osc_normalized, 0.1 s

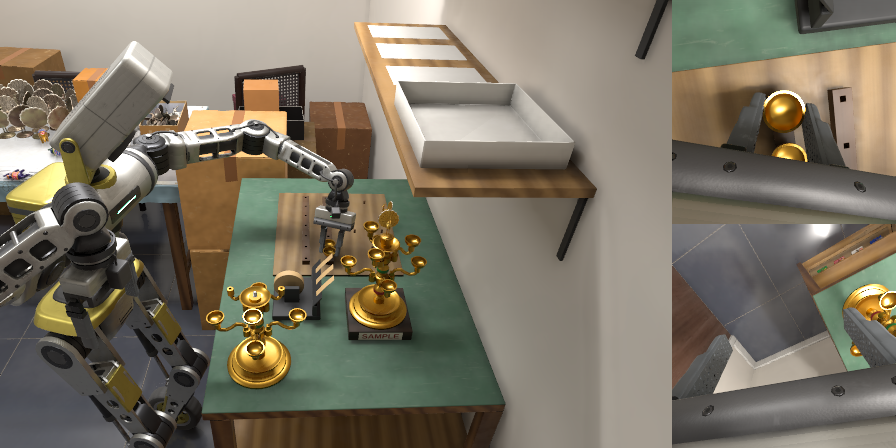R 280 -319 348, 0 0 -100, 0 100 0, 110. L 522 300 54, -3 -38 -93, -100 9 0, 37. Base. Camera 735 -818 966, -14 80 -58, 98 21 5

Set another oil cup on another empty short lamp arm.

[0.000, 0.000, 0.000, 0.000, 0.000, 0.000, -1.00, -0.054, -0.056, 0.094, 0.000, -0.001, -0.041, 0.51, 0.000, 0.000, 0.000]
